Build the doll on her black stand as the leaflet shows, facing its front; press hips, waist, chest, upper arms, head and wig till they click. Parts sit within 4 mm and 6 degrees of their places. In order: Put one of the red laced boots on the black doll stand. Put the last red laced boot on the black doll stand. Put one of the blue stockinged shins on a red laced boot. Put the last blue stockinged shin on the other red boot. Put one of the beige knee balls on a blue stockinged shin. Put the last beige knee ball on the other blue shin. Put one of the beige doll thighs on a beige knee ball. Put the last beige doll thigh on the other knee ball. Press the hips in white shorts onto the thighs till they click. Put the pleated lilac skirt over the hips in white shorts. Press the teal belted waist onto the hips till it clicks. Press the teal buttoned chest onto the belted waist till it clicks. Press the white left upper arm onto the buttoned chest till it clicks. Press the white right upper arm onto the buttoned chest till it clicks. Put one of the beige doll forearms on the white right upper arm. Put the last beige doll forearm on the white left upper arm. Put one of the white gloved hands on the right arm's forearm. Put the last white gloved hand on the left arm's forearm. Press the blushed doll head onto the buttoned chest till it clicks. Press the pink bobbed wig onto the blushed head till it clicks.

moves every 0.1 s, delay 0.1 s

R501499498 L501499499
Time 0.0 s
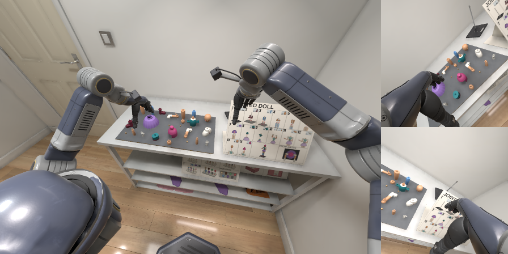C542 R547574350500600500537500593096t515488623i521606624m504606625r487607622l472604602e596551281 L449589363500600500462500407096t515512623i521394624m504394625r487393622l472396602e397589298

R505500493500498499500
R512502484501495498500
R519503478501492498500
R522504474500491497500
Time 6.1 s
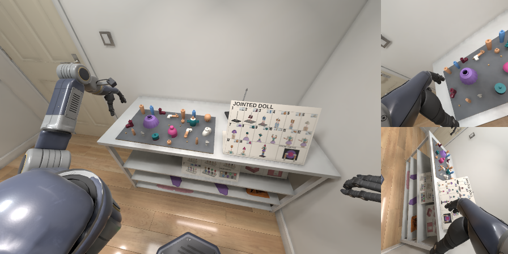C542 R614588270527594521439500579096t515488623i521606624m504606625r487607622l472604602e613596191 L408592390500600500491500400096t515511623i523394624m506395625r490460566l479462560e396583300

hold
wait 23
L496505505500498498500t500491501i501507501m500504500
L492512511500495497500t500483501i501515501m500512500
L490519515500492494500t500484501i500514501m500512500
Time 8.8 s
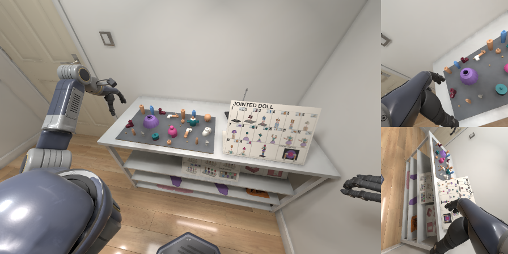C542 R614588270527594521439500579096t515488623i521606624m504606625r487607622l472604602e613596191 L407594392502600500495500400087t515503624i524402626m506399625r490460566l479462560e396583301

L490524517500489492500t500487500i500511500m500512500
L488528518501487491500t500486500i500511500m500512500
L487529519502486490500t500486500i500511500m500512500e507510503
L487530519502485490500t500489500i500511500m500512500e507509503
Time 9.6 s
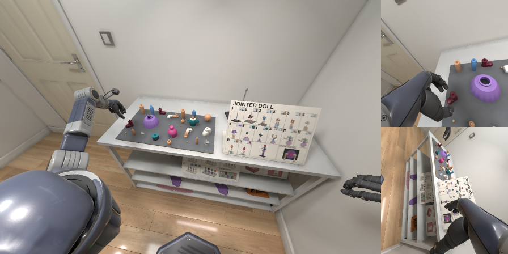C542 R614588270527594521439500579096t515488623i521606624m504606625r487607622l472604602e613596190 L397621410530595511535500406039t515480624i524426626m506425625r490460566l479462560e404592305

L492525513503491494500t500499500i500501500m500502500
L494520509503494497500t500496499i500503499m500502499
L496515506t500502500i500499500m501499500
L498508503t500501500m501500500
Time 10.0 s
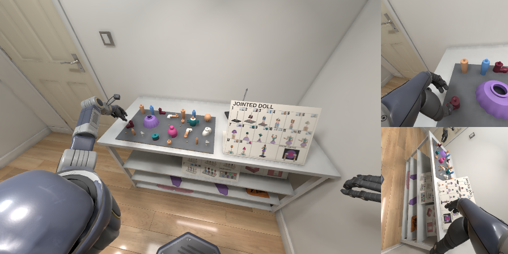C542 R614588270527594521439500579096t515488623i521606624m504606625r487607622l472604602e613596190 L395630415534593516543500410033t515477624i524429625m506428625r490460566l479461559e408594308

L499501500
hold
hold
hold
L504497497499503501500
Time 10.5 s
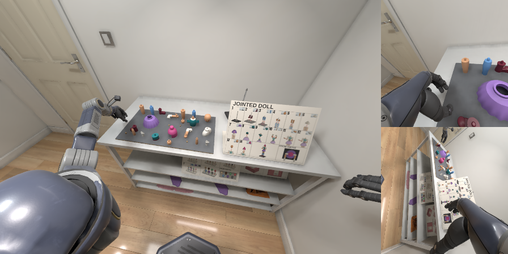C542 R614588270527594521439500579096t515488623i521606624m504606625r487607622l472604602e613596190 L395631415534593517543500410036t515479624i524428625m507427625r490460566l479461559e408594308

L507495496499507502500
L507494495499512504500
L507496495499515505500
L508497495498517505500
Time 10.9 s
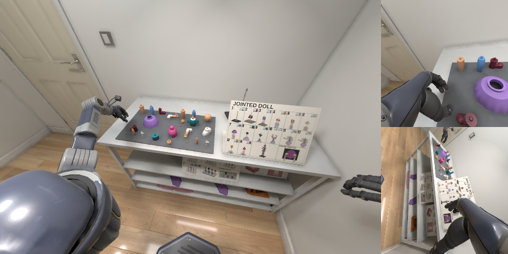C542 R614588270527594521439500579096t515488623i521606624m504606625r487607622l472604602e613596190 L397629413531594511531500405036t515479624i524428625m507427625r490460566l479461559e408592309

L509498495498518505500
L509498495499518506500
L508498495500518506500
L508498495500518506500
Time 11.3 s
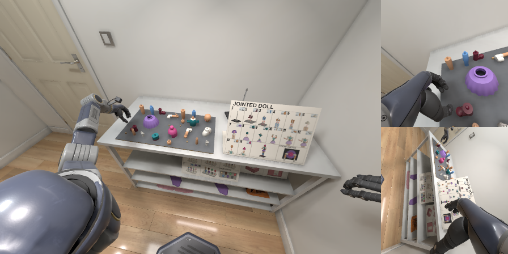C542 R614588270527594521439500579096t515488623i521606624m504606625r487607622l472604602e613596190 L401629411524597501504500400036t515479624i524428625m507427625r490460566l479461559e409589311

L508499494500518506500e501492504
L508500494501517506500e500494503
L508500494501517505500
L509499494502518505500
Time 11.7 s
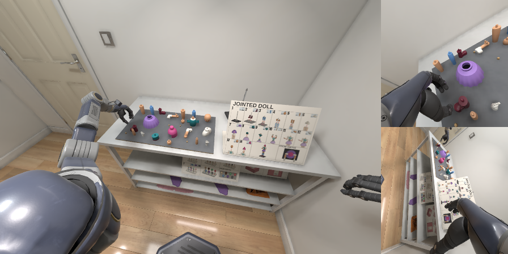C542 R614588270527594521439500579096t515488623i521606624m504606625r487607622l472604602e613596190 L404630409515599497477500403036t515479624i524428625m507427625r490460566l479461559e409587313

L509499494502518506500
L509500494502518506500
L508501494503517505500
L507501494503515504500
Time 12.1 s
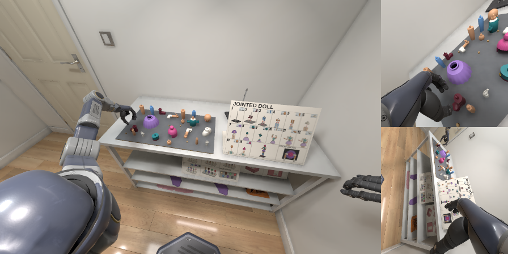C542 R614588270527594521439500579096t515488623i521606624m504606625r487607622l472604602e613596190 L407630407505600497451500413036t515479624i524428625m507427625r490460566l479461559e410587314

L506502494502513503500
L506504495501509502500
L506505495501505501500
hold
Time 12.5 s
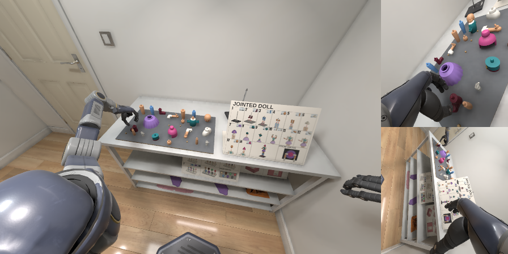C542 R614588270527594521439500579096t515488623i521606624m504606625r487607622l472604602e613596190 L410632405500600500437500422036t515479624i524428625m507427625r490460566l479461559e411588313

hold
L500499499
hold
hold
L500508499
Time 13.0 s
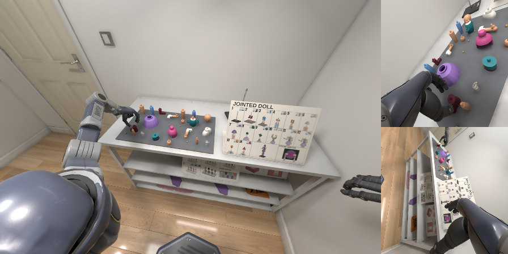C542 R614588270527594521439500579096t515488623i521606624m504606625r487607622l472604602e613596190 L410632405500600500436500423036t515479624i524428625m507427625r490460566l479461559e411589313

L500516499
L501519499
L500517499
L500513499
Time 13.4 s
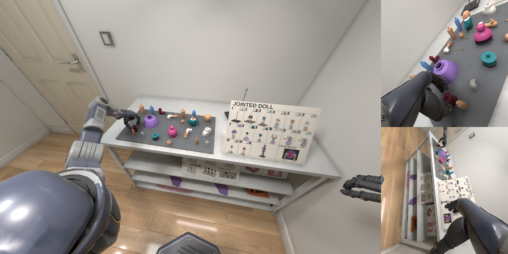C542 R614588270527594521439500579096t515488623i521606624m504606625r487607622l472604602e613596190 L410640404500600500436500423036t515479624i524428625m507427625r490460566l479461559e412591313

L500506499
L501502499
hold
L500499499
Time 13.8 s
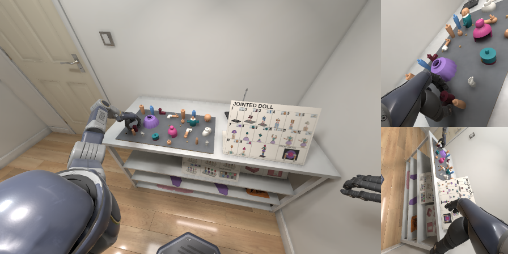C542 R614588270527594521439500579096t515488623i521606624m504606625r487607622l472604602e613596190 L410642405500600500436500423036t515479624i524428625m507427625r490460566l479461559e413592313

Lt500497500i500503500m500504500
Lt500496500i500504500
Li500504500m500504500
Lt500497500i500504500m500504500
Lt500497500i500504500m500504500
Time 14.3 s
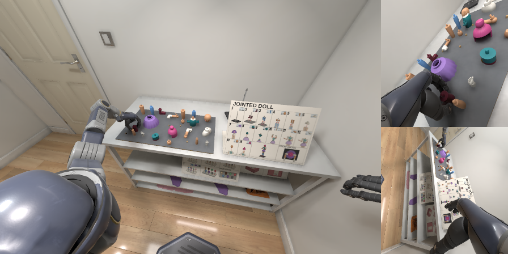C542 R614588270527594521439500579096t515488623i521606624m504606625r487607622l472604602e613596190 L410642404500600500436500423028t515475624i524432625m507432625r490460566l479461559e413592313

Li500504500m500504500
Lt500497500i500504500m500504500
Lt500497500i500504500m500504500
Lt500497500i500504500m500504500
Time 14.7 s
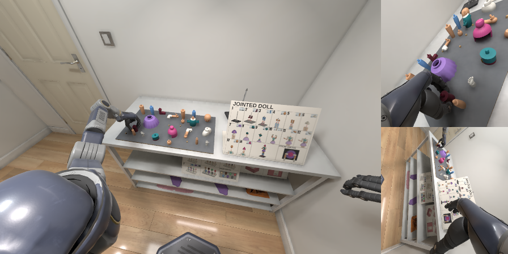C542 R614588270527594521439500579096t515488623i521606624m504606625r487607622l472604602e613596190 L410642405500600500436500423020t515472624i524437625m507437625r490460566l479461559e413592313

Lt500497500i500504500m500504500
Lt500501500i500499500m500505500
Lt499500500i500501500m499500500
Lt500494499i499503499m499501499
